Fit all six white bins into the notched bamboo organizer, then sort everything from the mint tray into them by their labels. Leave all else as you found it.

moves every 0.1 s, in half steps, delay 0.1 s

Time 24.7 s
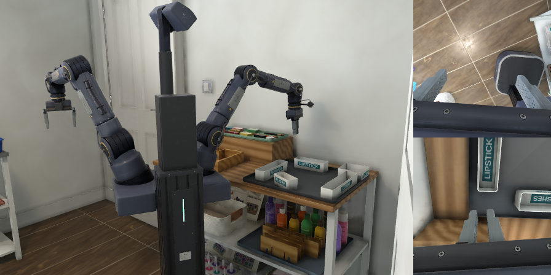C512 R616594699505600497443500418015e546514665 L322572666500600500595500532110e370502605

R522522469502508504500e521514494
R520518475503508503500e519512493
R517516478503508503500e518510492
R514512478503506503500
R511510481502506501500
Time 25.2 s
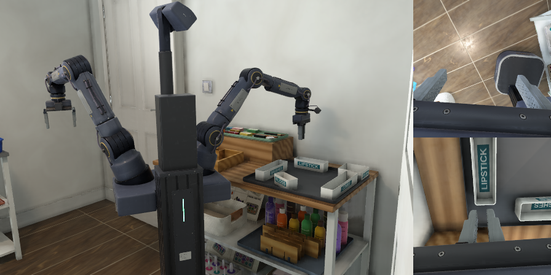C512 R621599692501600499437500423015e552517663 L322572665500600500595500532110e370502605

R508508485502504501500
R505506488502504501500
R504502493
hold
hold
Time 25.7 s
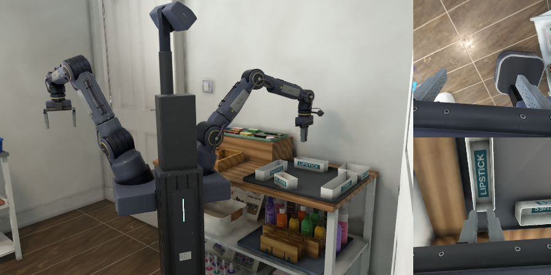C512 R623601689500600500434500425015e554519662 L322572665500600500595500532110e370502605

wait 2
R506516490
R516536479
R528562468
R536582462500502500500
R529592467e541546496
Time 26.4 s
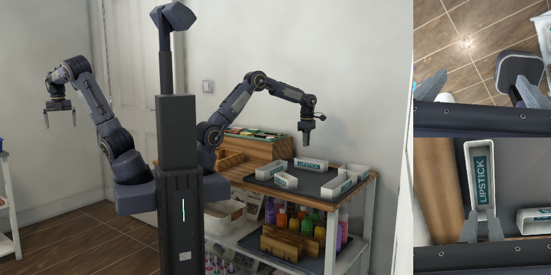C512 R626609686500600500434500425015e557522662 L322572665500600500595500532110e370502605

R517586480
R506566490
R500540497501500498523
R498520499
R498506499
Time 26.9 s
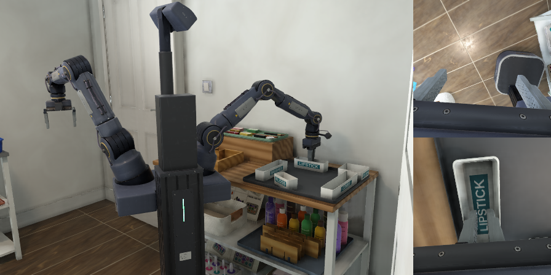C512 R631629681500600500433500425015e565532663 L322572665500600500595500532110e370502605

hold
hold
hold
R498496499
R498486499
R498474499
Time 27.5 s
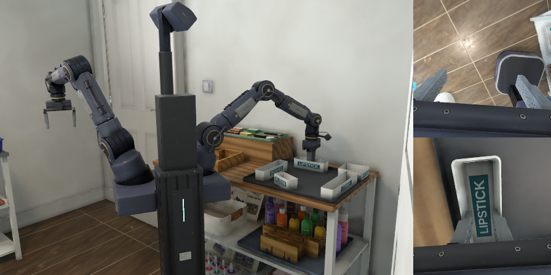C512 R631630681500600500433500425030e565532663 L322572665500600500595500532110e370502605

R500468497
R500470497
R498482499
hold
hold
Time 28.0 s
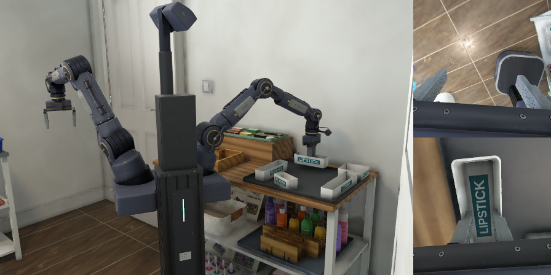C512 R631624681500600500433500425030e563530662 L322572665500600500595500532110e370502605

hold
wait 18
R483480495500492500500
R460464494500482500500
R423454491500468500500
R390454489500456500500
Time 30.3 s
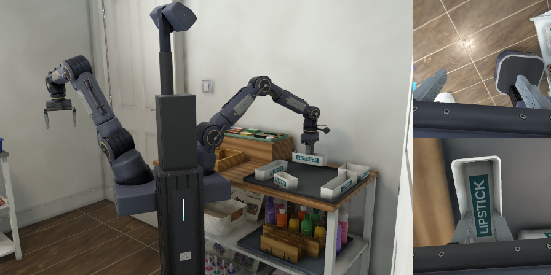C512 R627620681500600500438500421030e560525661 L322572665500600500595500532110e370502605

R373452487500450500500
R372456489500448500500
R371464493500446503500
R368474499500448503500
R368482505499448502500
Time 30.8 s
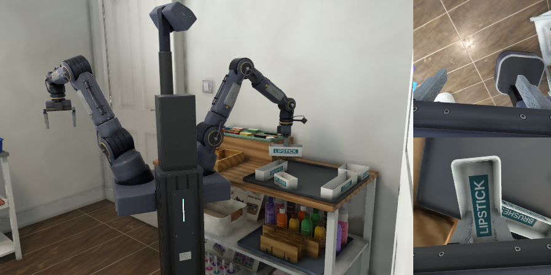C512 R594609679501600501480501402030e537504651 L322572665500600500595500532110e370502605

R368486512499448502500
R368494517499450502500
R368498523499452502500
R370496530500452503500e462488464
R372492537502448501500
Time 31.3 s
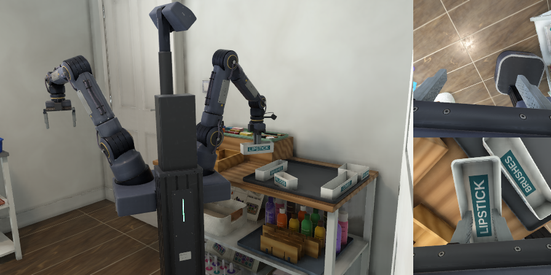C512 R558606683501600500527500404030e519497638 L321572665500600500595500532110e370502605

R377486546500446500500
R380484555499444502500
R388498559500446503500
R403518556500454503500
R439542537500472503500
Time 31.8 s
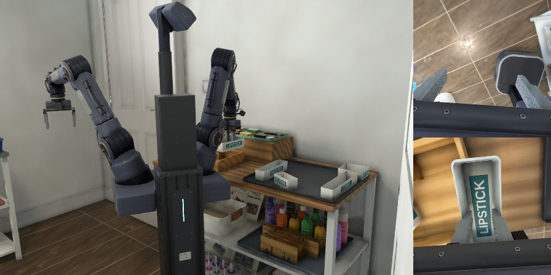C512 R526604696501600500570499429030e519496635 L321572665500600500595500532110e370502605

R477556514
R495552503
R500538500502500501500
R501520498
hold
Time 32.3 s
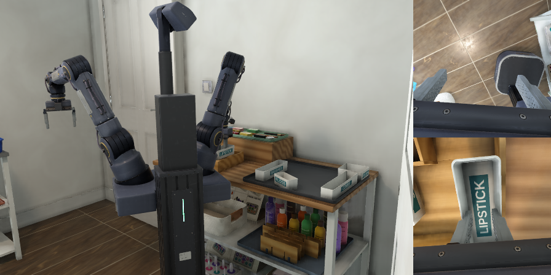C512 R518617701500600500579500438030e529501649 L321572666500600500595500532110e370502605

hold
hold
hold
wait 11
R500514497
R501532493
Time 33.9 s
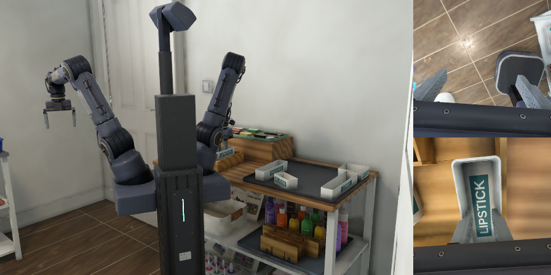C512 R518617701500600500579500438030e530501649 L321572665500600500595500532110e370502605

R502542489
R502540489
R501532490
R500522494500500500490
R498512496
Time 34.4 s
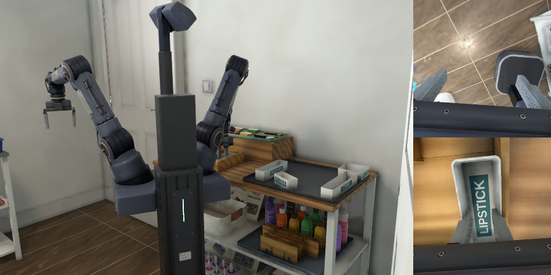C512 R518627699500600500579500438030e535505657 L321572666500600500595500532110e370502605

hold
R500500497
hold
hold
hold
hold
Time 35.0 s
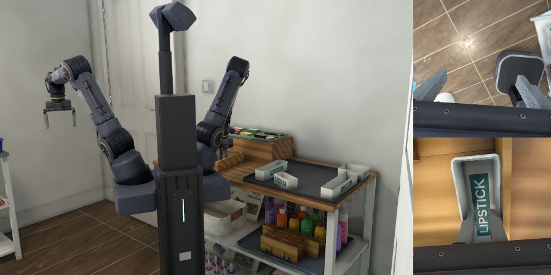C512 R518629699500600500579500438020e535505659 L321572665500600500595500532110e370502605

hold
R501474498
R503444497
R508410494
R516390485500504500493
R536402465500526500500
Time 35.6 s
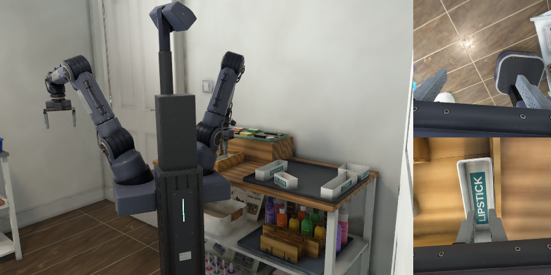C512 R519615698500600500578500438020e529500648 L321572665500600500595500532110e370502605

R559432445500550500500e416480416
R580470427499568502500
R594496414499580502500
R596510409500582500500
R594514404498580499500
